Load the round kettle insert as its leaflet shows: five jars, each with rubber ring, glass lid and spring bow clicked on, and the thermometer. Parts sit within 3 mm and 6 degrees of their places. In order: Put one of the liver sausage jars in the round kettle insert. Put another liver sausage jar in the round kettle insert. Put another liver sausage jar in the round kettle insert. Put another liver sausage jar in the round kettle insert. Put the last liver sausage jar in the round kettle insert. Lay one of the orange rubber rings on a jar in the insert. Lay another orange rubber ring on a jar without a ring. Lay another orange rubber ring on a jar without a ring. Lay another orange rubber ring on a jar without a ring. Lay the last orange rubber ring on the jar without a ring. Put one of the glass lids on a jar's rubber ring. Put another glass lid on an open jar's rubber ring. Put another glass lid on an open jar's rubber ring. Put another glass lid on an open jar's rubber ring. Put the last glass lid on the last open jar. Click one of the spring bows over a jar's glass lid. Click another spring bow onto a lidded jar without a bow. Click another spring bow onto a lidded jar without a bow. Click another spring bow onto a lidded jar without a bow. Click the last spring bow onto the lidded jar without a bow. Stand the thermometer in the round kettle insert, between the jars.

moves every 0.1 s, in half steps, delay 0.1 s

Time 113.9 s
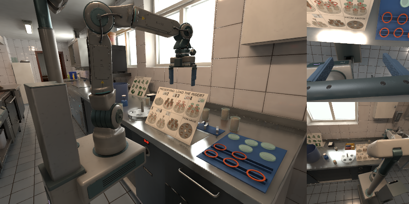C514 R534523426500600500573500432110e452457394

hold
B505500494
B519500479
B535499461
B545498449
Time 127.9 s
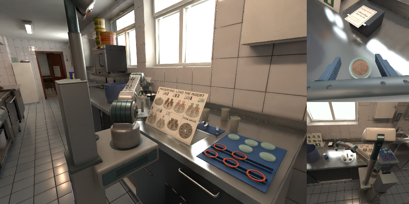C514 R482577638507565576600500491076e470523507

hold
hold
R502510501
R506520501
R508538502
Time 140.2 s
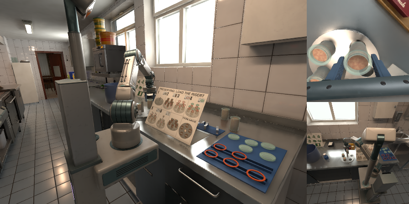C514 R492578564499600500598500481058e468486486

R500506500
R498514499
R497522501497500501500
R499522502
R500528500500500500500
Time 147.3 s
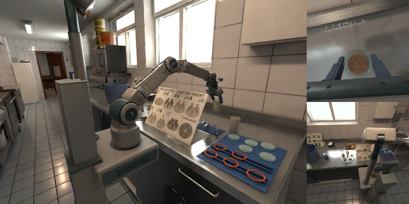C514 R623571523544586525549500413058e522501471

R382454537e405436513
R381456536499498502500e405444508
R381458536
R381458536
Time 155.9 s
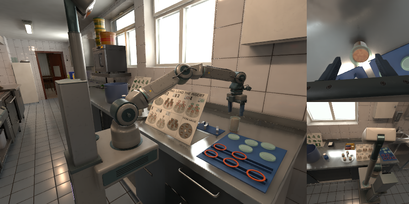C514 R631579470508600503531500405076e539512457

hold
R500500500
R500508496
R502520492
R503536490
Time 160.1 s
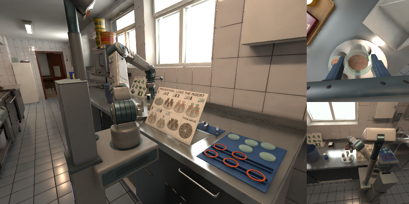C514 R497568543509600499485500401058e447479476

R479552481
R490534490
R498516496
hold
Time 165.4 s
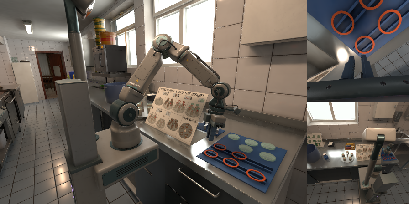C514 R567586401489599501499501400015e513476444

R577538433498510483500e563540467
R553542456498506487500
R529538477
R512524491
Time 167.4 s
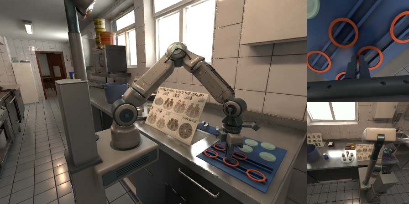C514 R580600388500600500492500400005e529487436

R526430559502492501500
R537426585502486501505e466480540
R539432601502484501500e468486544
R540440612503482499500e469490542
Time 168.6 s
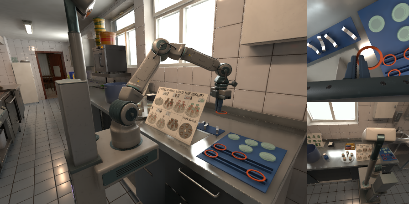C514 R592565452499600504536504407005e510479455

R446480619502470501500e451490530
R435486617502472501500
R428488613502472501500
R421494609502472501500
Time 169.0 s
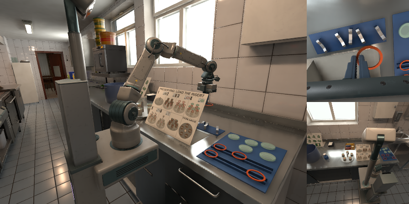C514 R581561477497600504555505416005e500476461

R417496605502472501500
R414498603502472501500e452492519
R414498603502474501500
R412498602501474503500
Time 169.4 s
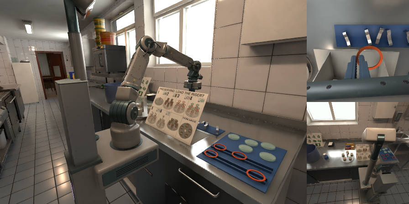C514 R564560499496600504570506429005e490474464

R411500599501474503500
R410502598502474501500
R406502596502474501500e463508525
R403502594501474503500e462510527
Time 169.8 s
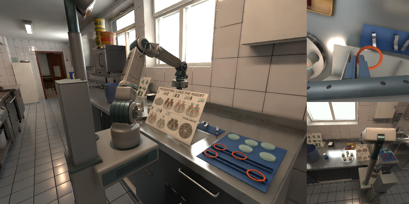C514 R545560520495600504582507444005e482474468

R400504590501476503500e465512526
R397506584502476501500e464510523
R393510579503476502500e464512523
R388510575501476503500
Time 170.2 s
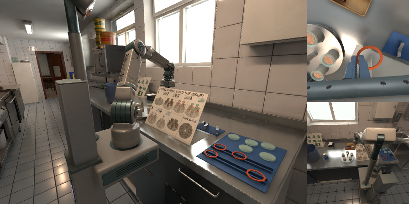C514 R524561539493600503591508459005e474476473

R386512571501476503500
R384514565501478503500
R382516562501478503500
R380518556501478503500
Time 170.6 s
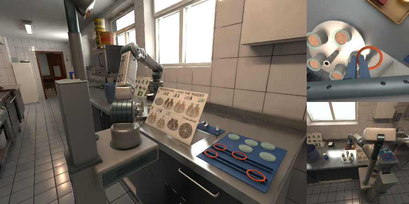C514 R500564554491600502596510475005e466479478

R379520555501480503500e454524524
R379522551502482501500e453526526
R381528547501482503500e456530525
R399536537501484503500
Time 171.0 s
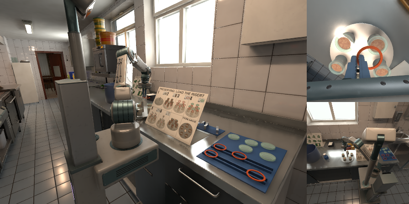C514 R475569565490599501599510489005e457484483

R422542527501488503500
R453538517502492501500
R479530509502496501500
R495518501
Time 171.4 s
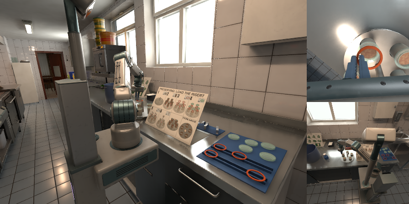C514 R461577571488599500599512497005e451490488

hold
hold
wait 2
R503506499
R504512500501500503500
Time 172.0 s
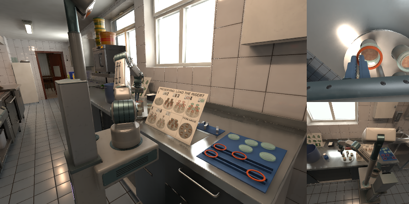C514 R461578571488599501599512497005e451491489

R503516499
R503516499
R498512499499500497500
R497506501501500494500
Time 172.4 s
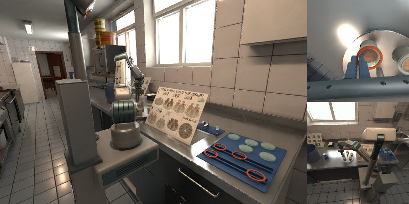C514 R461581571487599501599513497005e452491489

hold
R498500499
hold
hold
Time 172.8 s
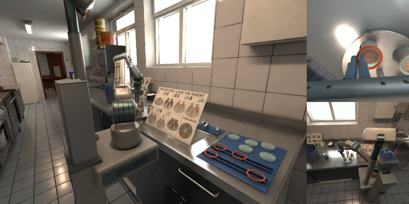C514 R461582571489599501599511497005e451492489

R500500500500500500510
R500500500500500500508
R501498498
R501484498
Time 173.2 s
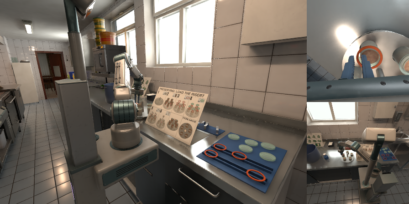C514 R461582571489599501599511497014e451492489

R502470492498502499500
R510454467496504500500
R521446436491508500500
R529452404487512499500e500442440
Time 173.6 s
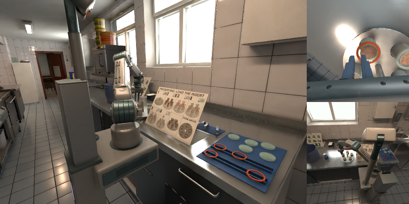C514 R461577568490599500599510496013e451488487

R536470385485514498500e501440434
R539486375482516499500e506444432
R544492371481516501500e513450436
R546498372481516501500e516458440
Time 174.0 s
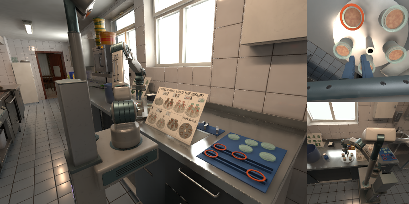C514 R468570546490599492598509485013e452476473

R547502373481514501500e518464444
R551506375481514501500
R554510377480512502500
R556512378480512502500
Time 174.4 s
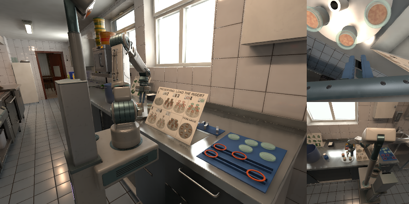C514 R477570520487597481596507474013e456468461

R557514380480510502500
R561516381482510503500
R562518383482510503500e522492485
R565520385484510504500e521496491
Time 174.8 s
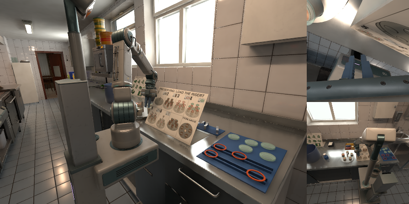C514 R489573495483594470594506466013e462464453

R566520388485508503500
R571518388487506502500
R572516389490506501500
R573516392493504501500
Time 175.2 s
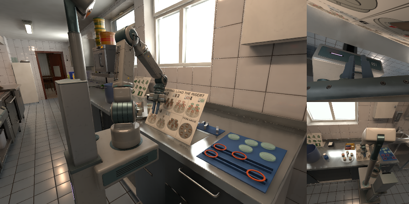C514 R502577471478590462591505459013e467463451

R577516394496502500500
R580516396499502497500e534504501
R584514398505500496500e536504497
R586512402511496493500e539500488
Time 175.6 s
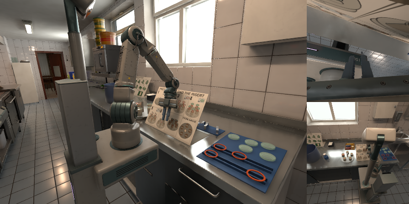C514 R517580449476589460590504456013e475464451

R591510405515492490500
R596510412520488489500
R602508418524486486500
R609510426527484485500
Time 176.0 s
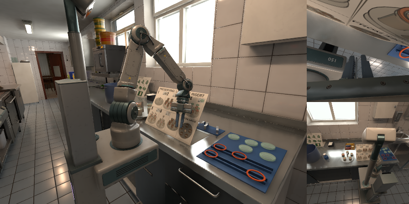C514 R535582430483593469592504461013e484464447

R616512435530480485500
R621518449530478487500
R621526461529478489500
R604538474524480491500
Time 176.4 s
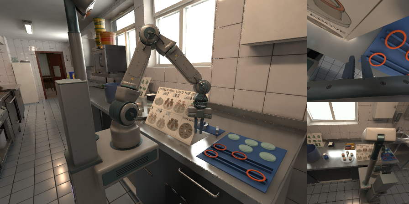C514 R557585416494599487596502474013e498466439

R580546486518484492500
R546542496510492494500
R523532499505496496500
R508516502
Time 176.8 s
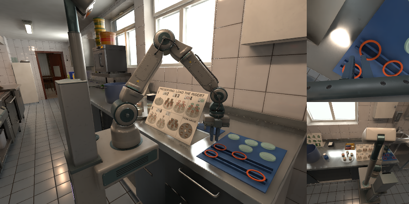C514 R574593412499600499599501484013e514473434

R502506501
hold
hold
R502512501e509508508
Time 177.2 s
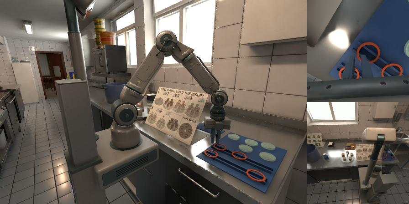C514 R575595412500600500599500485013e516474434

R502522501
R501528503
R502524501
R500516500
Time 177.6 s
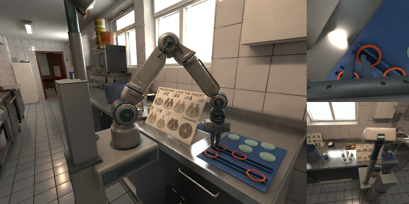C514 R575600412500600500599500485013e518476435

R500510500500500500496
hold
R500502500500500500497
hold
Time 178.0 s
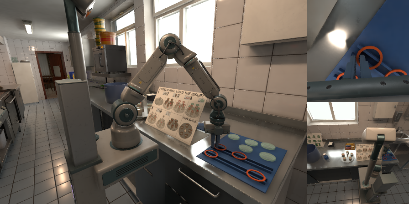C514 R575601412500600500599500485006e520477435

R500498500
R502486501
R507470504500502500497
R529450519500502500505
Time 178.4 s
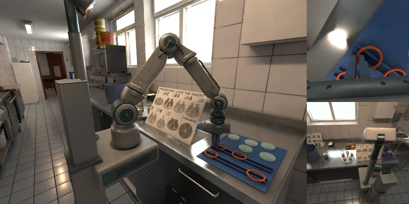C514 R575600412500600500599500485006e519477435

R554438535501502503505
R576438557501504503500
R584444571501506503500e518526538
R582450586501508503500
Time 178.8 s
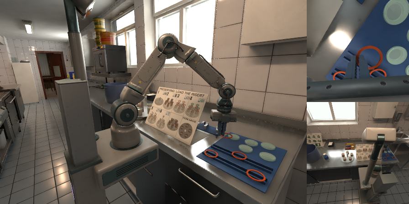C514 R587587421499600500598501482006e518477438

R572452596501508503500
R550454607499508502500
R527456614500506500500
R500460622502506501500
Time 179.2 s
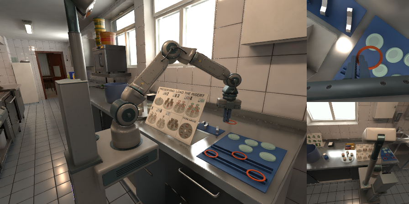C514 R601577441497600500597503477006e521483446

R479464622501506503500
R458470619501504503500e460492546
R440476613501504503500e450486543
R428480606e443480535
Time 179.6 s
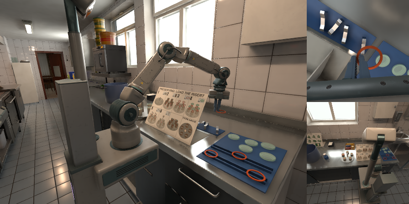C514 R595570466496600501596504474006e516483455

R421482602501502503500e443478527
R416484599501502503500e442480525
R412486597e441482522
R413486596502502501500e443484518
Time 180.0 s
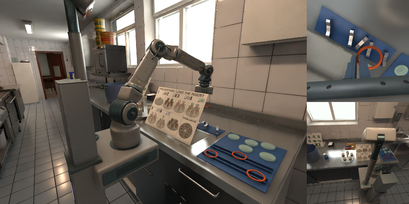C514 R579567488495600501596506472006e504479462

R412486595501502503500e448488519
R410488594501504503500e450492520
R409488595
R408488593501502503500
